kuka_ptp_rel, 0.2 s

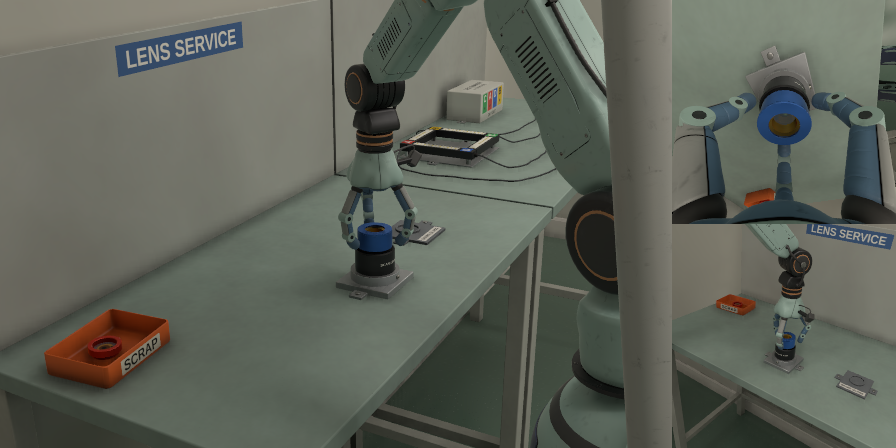R joints 28 24 102 6 46 -161, 423 -230 90, 1 0 -100, -63 77 -1, 72, tips 0 -44 147, 38 22 146, -38 22 146. Torso joints 261. Base. Camera -167 901 590, 47 -81 -35, -87 -50 -2

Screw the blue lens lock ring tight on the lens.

PTP_REL {A1 -0.01, A2 0.02, A3 -0.02, A4 -0.02, A5 0.02, A6 0.64}
GRIP(58.3)
SET_thumb({thumb_x 0.0, thumb_y 9.0, thumb_z -0.1})
SET_index({index_x -7.6, index_y -4.6, index_z 0.0})
SET_middle({middle_x 7.7, middle_y -4.8, middle_z 0.0})
